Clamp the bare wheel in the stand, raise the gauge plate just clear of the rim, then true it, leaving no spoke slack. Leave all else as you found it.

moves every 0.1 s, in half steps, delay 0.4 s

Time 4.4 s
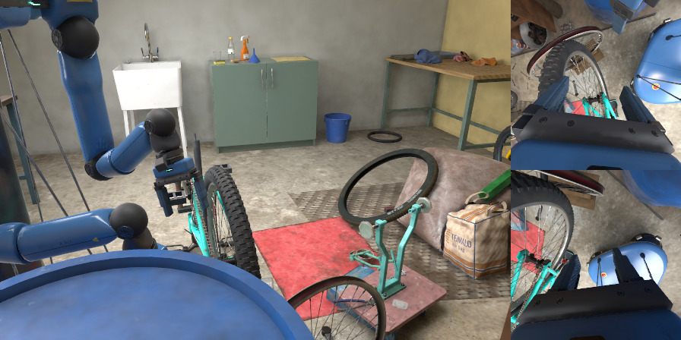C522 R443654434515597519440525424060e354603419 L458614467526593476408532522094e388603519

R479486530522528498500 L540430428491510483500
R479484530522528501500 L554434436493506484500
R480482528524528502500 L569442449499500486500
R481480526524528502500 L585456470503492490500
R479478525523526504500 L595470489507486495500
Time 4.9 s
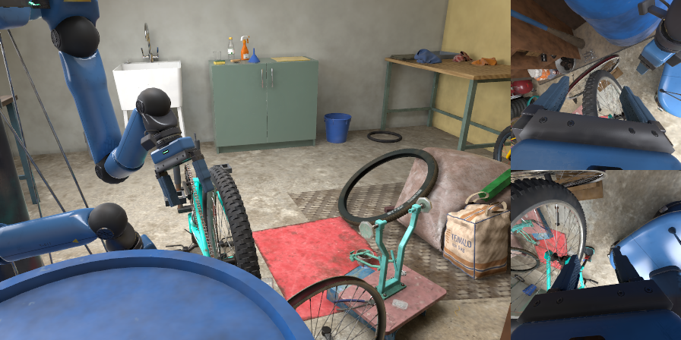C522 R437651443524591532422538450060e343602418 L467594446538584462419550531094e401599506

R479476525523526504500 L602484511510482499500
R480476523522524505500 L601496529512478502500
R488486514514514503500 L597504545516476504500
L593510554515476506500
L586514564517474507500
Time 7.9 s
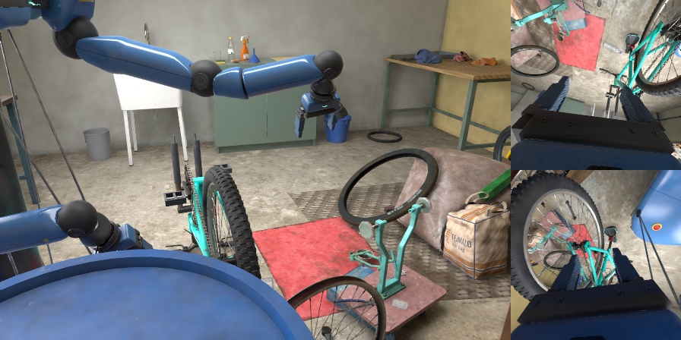C522 R430643451534581547410543491060e330600417 L545583527496587549404511473094e469539510

B506495434
B506495430
B506495430
B506495433
B506496439
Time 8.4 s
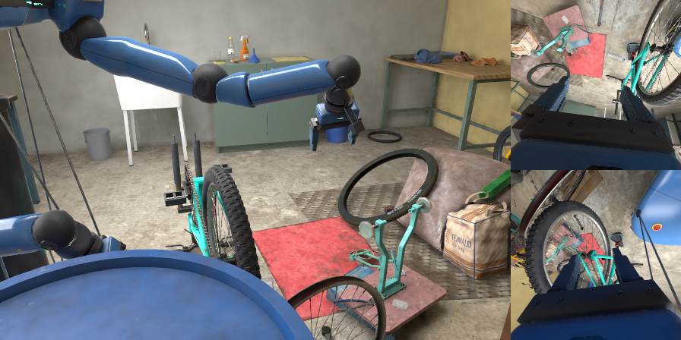C522 R425643433543581540410543509060e321600419 L553583485505587549401511492094e475539483

B505497448
B503497460
B502498475
B501499489
hold
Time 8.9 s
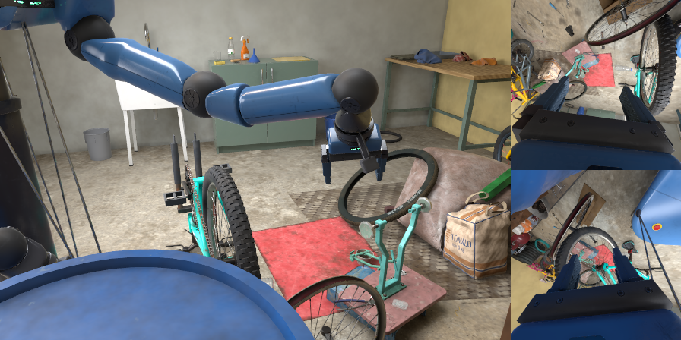C522 R415643412551581528415543530060e310600424 L551583432517587546402511516094e475539449

hold
hold
hold
hold
L501540507502508501466
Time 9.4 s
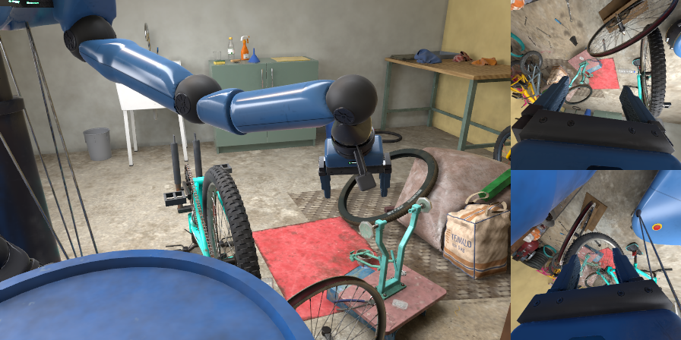C522 R412643409552581526416543534060e308600426 L550583422519587545403511521094e474539443

L501580514503516502500
L500596516503520502500
L498592515503522502500
L493592517503520502500
L490590517503520502500
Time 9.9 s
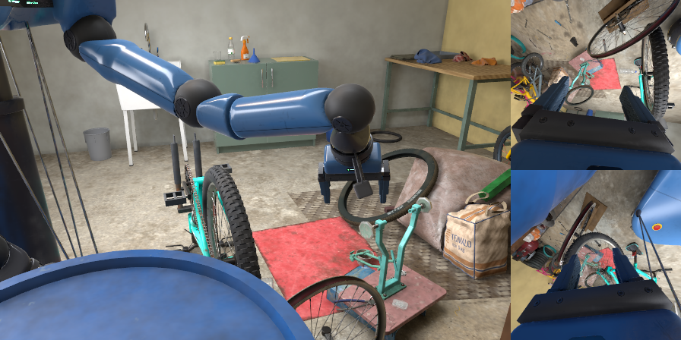C522 R412643409552581526416543534060e308600426 L549591424521587545404509527094e473545444

L487590520503522502500
L483590523503522502500
L482588524503520502500
L479586525503520502500
L475586525503522502500
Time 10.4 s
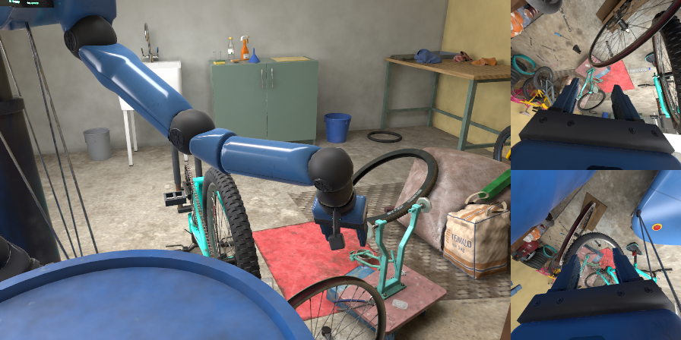C522 R412643409552581526416543534060e308600425 L548617428528586543411506546060e466561450

L472584526503522502500
L468582528503522502500
L468576528503520502500
L480546516502512501500
L493514505
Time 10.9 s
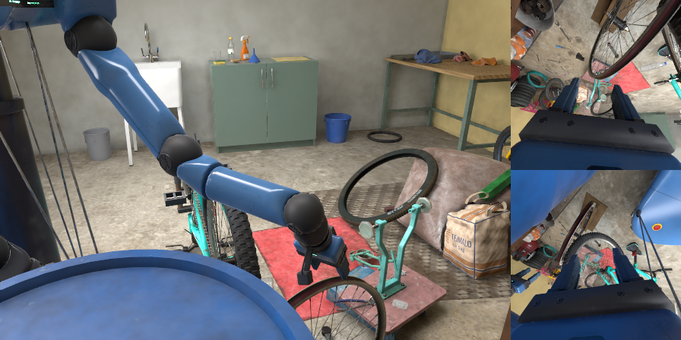C522 R412643409552581526416543534060e308600425 L541642435535585540422502563060e457576457

L500500500
hold
L500502504500502500500
L499522531500512500500
L497542558500524500500
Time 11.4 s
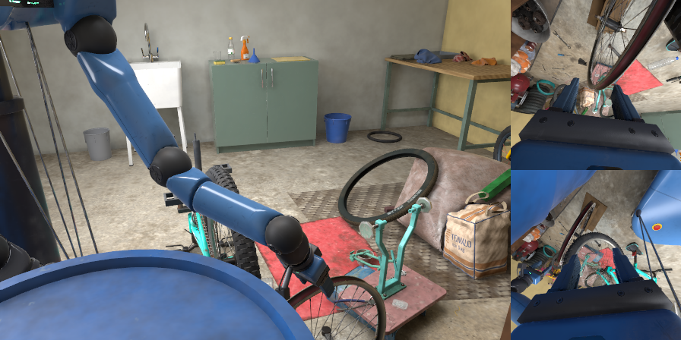C522 R412643409552581526416543534060e308600426 L537652439537585538429500570060e451583461

L501554567500526500500
L507560561500522500500
L518564546500514500500
L528566532500506500500
L528552520
L517532511
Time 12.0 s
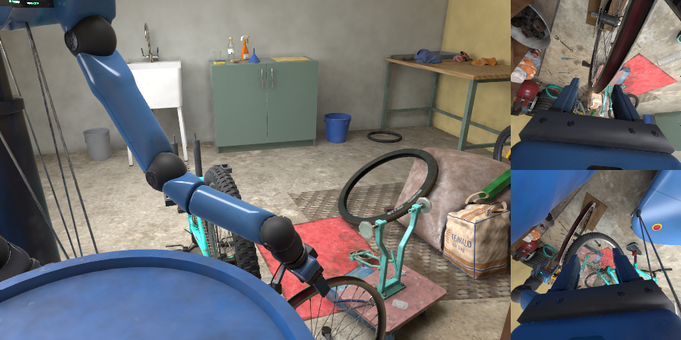C522 R412643409552581526416543534060e308600426 L537662451543585531441500581060e445590472

L507514504
L502502501
hold
L500498500500500500460
L500500500500500500460
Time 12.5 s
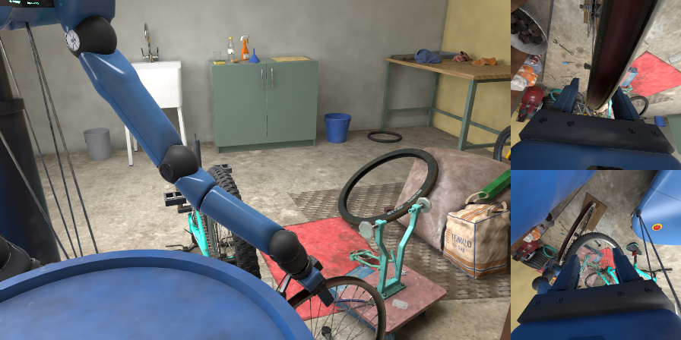C522 R412643409552581526416543534060e308600425 L542676458544585529445500583060e455583470

L500500500500500500460
L500500500500500500460
L500498500500500500461
hold
hold
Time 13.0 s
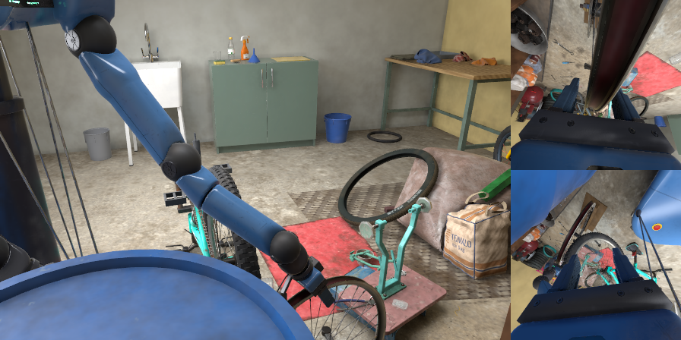C522 R412643409552581526416543534060e308600426 L542676458544585529445500583046e455583470

hold
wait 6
L501480498
L502460497
L506440494
L504428493502500497500
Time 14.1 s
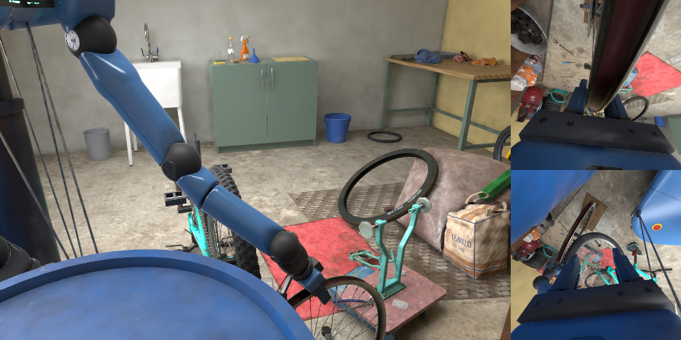C522 R412643409552581526416543534060e308600425 L542676458544585529445500583033e455583470

L501404494
L500390496502500497500
L502390497
L507394495
L526404478500506496500
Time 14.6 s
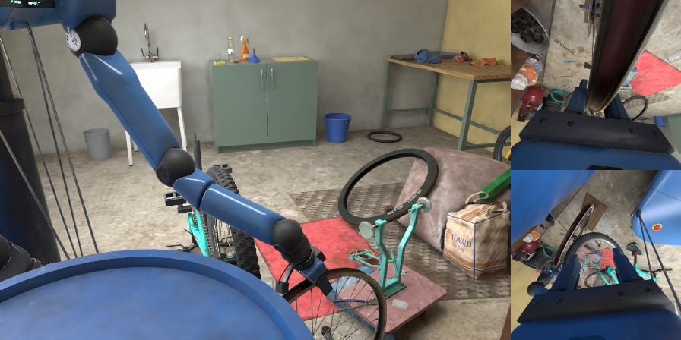C522 R412643409552581526416543534060e308600426 L543664457543585529445499584033e448589473

L546416459500512496500
L559426444497516496500
L559432435497520496500
L550434427497524496500
L536430426499526497500
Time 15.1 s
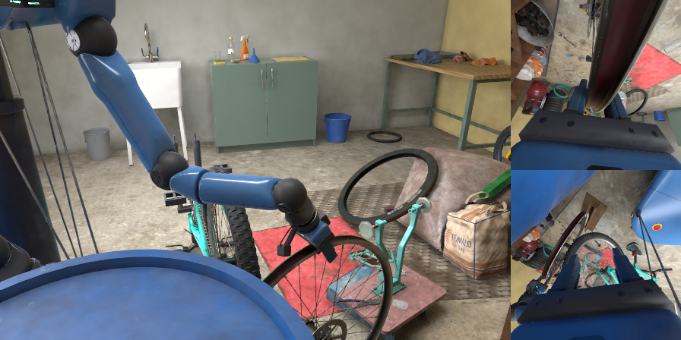C522 R412643409552581526416543534060e308600426 L547638454544585529448498586033e450587471

L511424426500528500500
L487422429498528499500
L458428440498526499500
L434432454499522497500
L417440468501520498500
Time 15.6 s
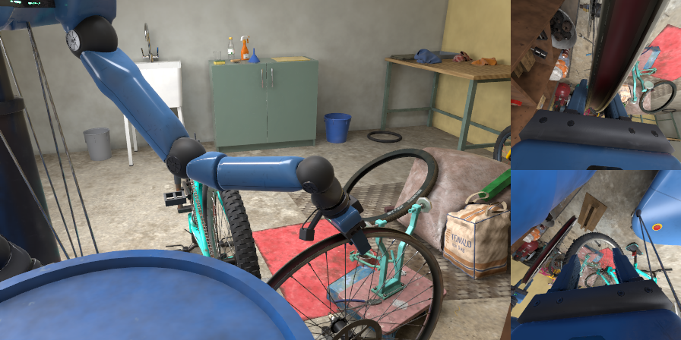C522 R412643409552581526416543534060e308600425 L561621435550585517470499595033e461576463

L411444478501518498500
L408448485499514497500
L408450488499514497500
L408450488499516497500
L411450487498516499500
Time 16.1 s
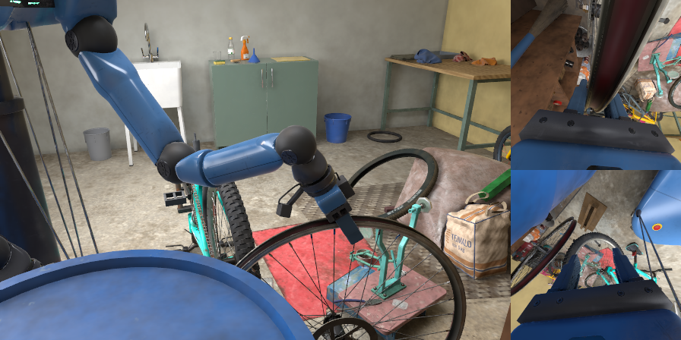C522 R412643409552581526416543534060e308600425 L546604421552585503494499600033e451582461

L431450484498516499500
L454452479498516499500
L471460482499514497500
L480468487499510497500
L488478493
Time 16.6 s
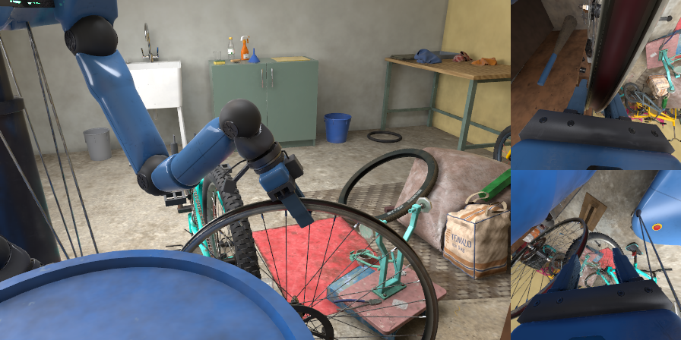C522 R412643409552581526416543534060e308600425 L521592416552585494511500599033e441588462

hold
hold
hold
hold
hold
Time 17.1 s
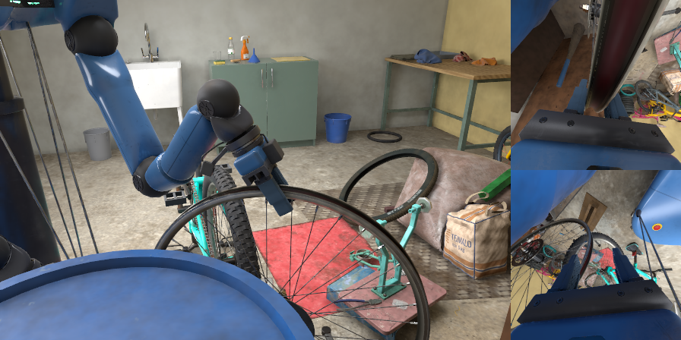C522 R412643409552581526416543534060e308600425 L516585412552585489521500598033e441588460

hold
hold
B496499498
B484495494
B469491489
